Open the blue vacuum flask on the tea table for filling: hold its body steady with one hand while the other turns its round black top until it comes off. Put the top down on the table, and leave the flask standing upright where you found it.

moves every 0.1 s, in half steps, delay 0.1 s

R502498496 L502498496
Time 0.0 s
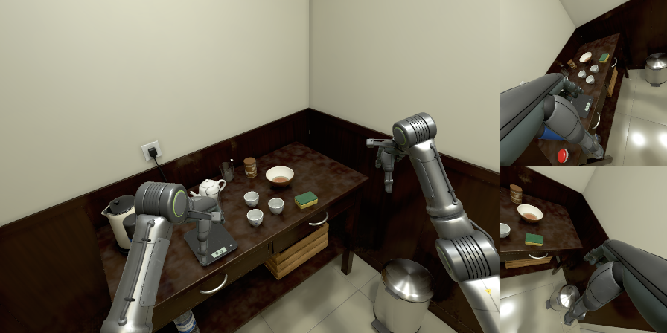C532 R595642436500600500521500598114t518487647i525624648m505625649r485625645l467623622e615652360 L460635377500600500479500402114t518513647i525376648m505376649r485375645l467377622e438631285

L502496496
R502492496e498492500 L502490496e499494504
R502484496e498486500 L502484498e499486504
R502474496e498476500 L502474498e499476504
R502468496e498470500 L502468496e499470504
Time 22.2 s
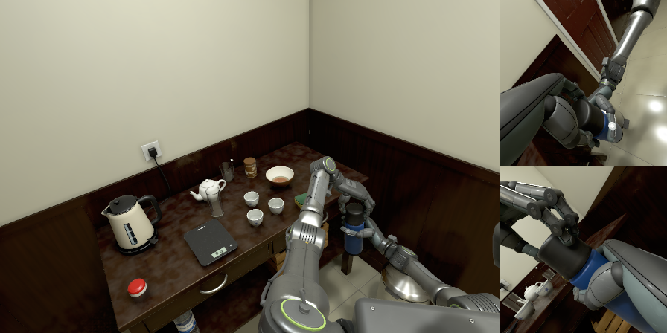C532 R577724464407508535534488593031t520532646i525584647m505577646r485583645l467595630e624692344 L584703458509600503401509514064t504486647i527407649m507401649r485408645l467407630e522667389

L502494498492408497500t524458491i496517497m498516496r500506499
L502494498490396497500t526458491
Rt500527492i500487498l501496500 L502494496490388497500
L505494495489386495500t512460490i498523496r501501500
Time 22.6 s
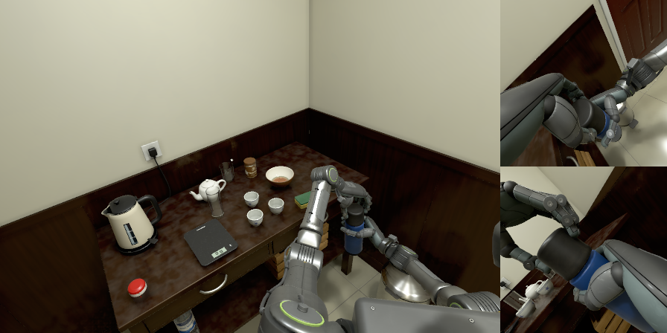C532 R577724464407508535534487593031t519531646i525582647m505577646r485583645l467595630e625692345 L584702459509600503406510468064t522484648i525403649m505402649r485412644l467407630e520678382

L505494493488386497500t503462491i499525496r500496501
L507494495488386497500
L507496495488384498500t499463491r501500500
L504496497488382498500r501505499
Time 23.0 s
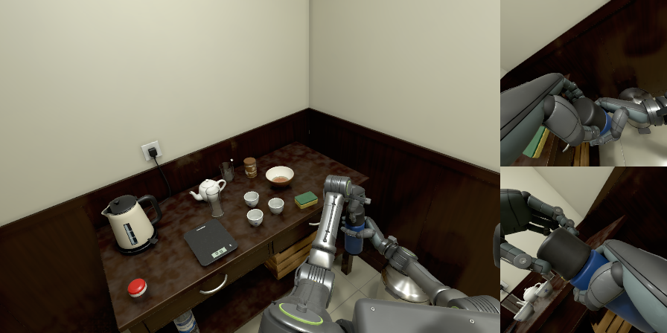C532 R577724464408507538536487592031t519531645i525582647m505577646r485583645l468594630e624693343 L585702459511599503446508416064t524484648i524402649m504402649r485409645l467407630e526688372

L504494497488382498500
L502494496486382498500t500463491r500502500
L502494498486384498500
L502494498486386498500t499462491r499500500
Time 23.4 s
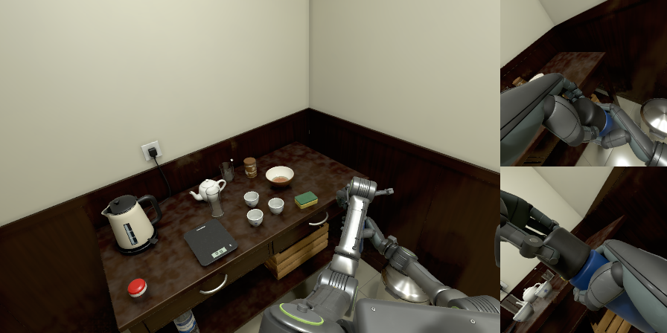C532 R577724464408508538537487592031t519531645i525583647m505577646r485583645l468594630e624693343 L585702460511599504511502401064t523484648i524402649m504402649r485411645l467407630e541689365

L502494496486388498500
L501494496486390498500
L501494496486398498500t499462491i500525496r501502499
L499494496486408498500
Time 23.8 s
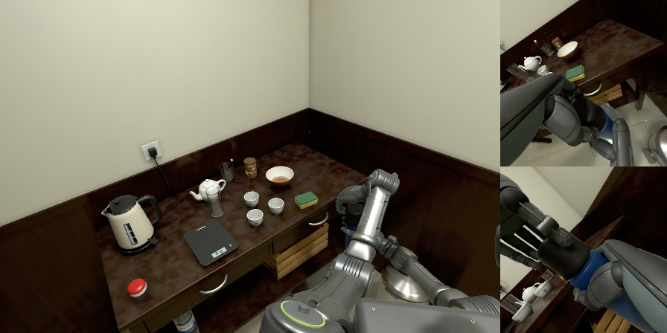C532 R578725465408508538537487592031t519531645i525583647m505577646r485583645l468594629e624693343 L585702461511599504569495427064t522484648i524402649m504402649r485410645l467407630e551678369

L499494496488418498500t498462491
L497492496488428498500r500504500
L497492494490438499500
L497492494492446499500
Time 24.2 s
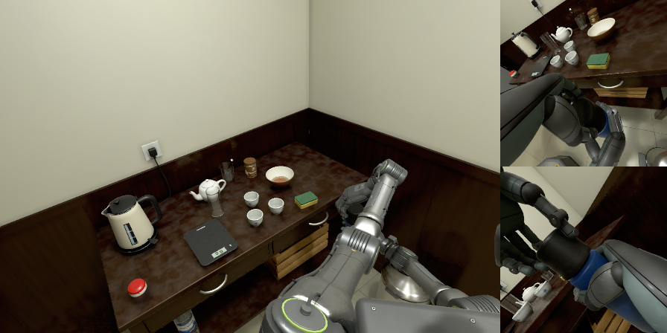C532 R578725465408508538536487592031t519531645i525583647m505577646r485583645l468595629e624693343 L586702461510599504594492467064t519484648i525403649m504402649r485411645l467407630e556661378

L495494491494462497500i499523497r501501500
L495494491496478498500
L495494491
hold
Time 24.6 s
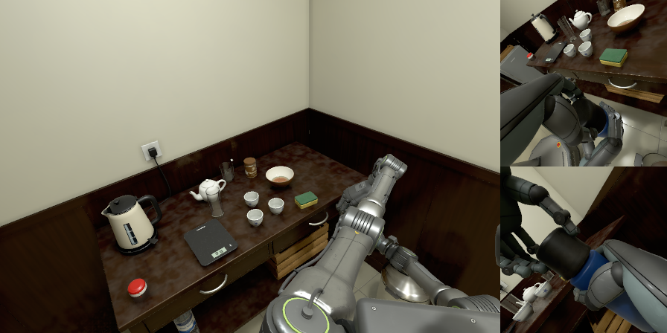C532 R578724465408508537536487592031t518531645i525583647m505577646r485583645l468595629e624693343 L585702461510599504599491488064t519484648i525403649m505402649r486410645l467407630e559647383

hold
Lt499466493i499521497m501514498r500502499
L499494494t499484498i499510499m501506499r500501500
R497494496 Lt500501500i500500501m500501500r500499500
L497496494i500499500m500499500l500499500
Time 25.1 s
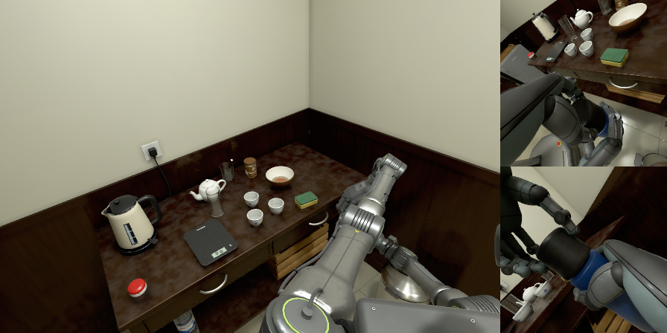C532 R578724465408508538536487592031t519531645i525583647m505577646r485583645l468595629e624693343 L585702461510599504599491488066t519486648i525402649m505401649r485410645l467407630e559646384

L497496496r500499500
Lt500500499i500500499m500499500r500499500l500498500
Lt500501500i500499500m500499500r500498500l500497500
L497496496500504500500t500505500i500495500m500495500r500494500l500493500
